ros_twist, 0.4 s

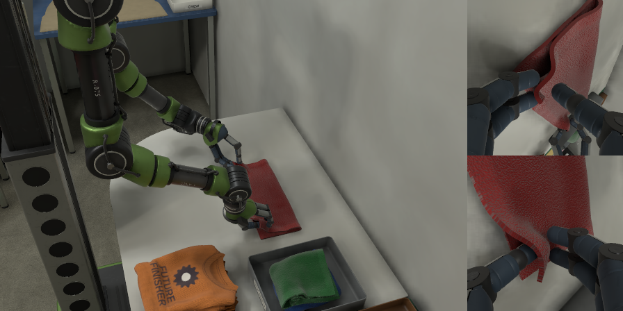R 452 -203 34, 67 8 -74, 74 -17 65, 4, tips 0 -11 144, 12 10 146, -12 10 146. L 452 72 40, 43 -61 -67, 64 -32 70, 11, tips 0 15 145, 12 -14 147, -12 -13 147. Base. Camera 62 -1128 1152, 23 72 -65, 95 -30 0

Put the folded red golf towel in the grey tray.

right_twist: {linear: {x: 0.000, y: -0.001, z: 0.001}, angular: {x: 0.00, y: 0.00, z: 0.00}}
right_gripper: {position: 0.016}
right_thumb: {thumb_x: 0.000, thumb_y: -0.007, thumb_z: 0.001}
right_index: {index_x: 0.000, index_y: 0.009, index_z: 0.001}
right_middle: {middle_x: 0.000, middle_y: 0.008, middle_z: 0.002}
left_twist: {linear: {x: 0.000, y: 0.000, z: 0.000}, angular: {x: 0.00, y: 0.00, z: 0.00}}
left_gripper: {position: 0.016}
left_thumb: {thumb_x: 0.000, thumb_y: 0.005, thumb_z: 0.001}
left_index: {index_x: 0.000, index_y: -0.008, index_z: 0.000}
left_middle: {middle_x: 0.000, middle_y: -0.006, middle_z: 0.000}
cmd_vel: {linear: {x: 0.000, y: 0.000}, angular: {z: 0.000}}
